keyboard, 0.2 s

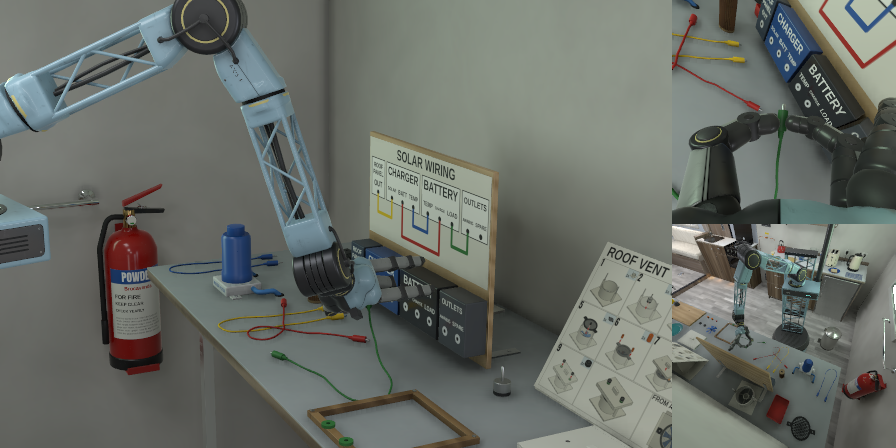R 63 658 1948, 32 47 82, 90 -42 -11, 6, tips 0 -18 158, 30 121 160, 0 12 161, -30 121 161. Camera 780, 0 25 97, 100 0 0

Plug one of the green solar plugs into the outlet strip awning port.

> d16 f2 s10 k2 e10 l2 x6
